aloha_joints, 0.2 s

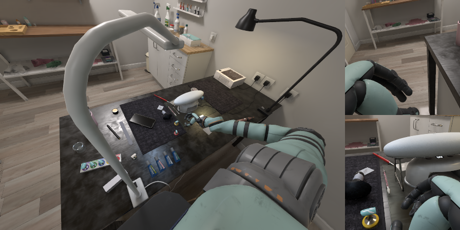R joints -25 71 -1 112 13 -16 123, 396 -444 34, 46 54 -70, 75 -66 -1, 11, tips 14 23 90, 15 56 91, 5 36 62. L joints 5 23 26 127 86 -103 56, 418 311 117, 10 -56 -82, -99 -17 0, 17, tips 13 -24 104, 20 -54 105, 6 -54 106. Torso joints 209. Base. Head -40 41. Camera 142 -56 579, 46 -49 -74, -64 -76 11
[0.081, 0.402, 0.452, 2.218, 1.494, -1.789, 0.984, 0.21, 0.013, -0.024, 0.104, 0.020, -0.054, 0.105, 0.006, -0.054, 0.106, -0.442, 1.248, -0.026, 1.956, 0.231, -0.278, 2.150, 0.13, 0.014, 0.023, 0.090, 0.015, 0.056, 0.091, 0.005, 0.036, 0.062, 0.209, 0.000, 0.000, 0.000, -0.706, 0.711]

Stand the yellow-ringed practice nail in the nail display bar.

[0.082, 0.402, 0.451, 2.218, 1.494, -1.789, 0.984, 0.22, 0.013, -0.024, 0.104, 0.020, -0.054, 0.105, 0.006, -0.055, 0.105, -0.401, 1.221, -0.057, 1.950, 0.222, -0.302, 2.141, 0.13, 0.014, 0.023, 0.090, 0.014, 0.056, 0.091, 0.005, 0.037, 0.062, 0.209, 0.000, 0.000, 0.000, -0.703, 0.711]
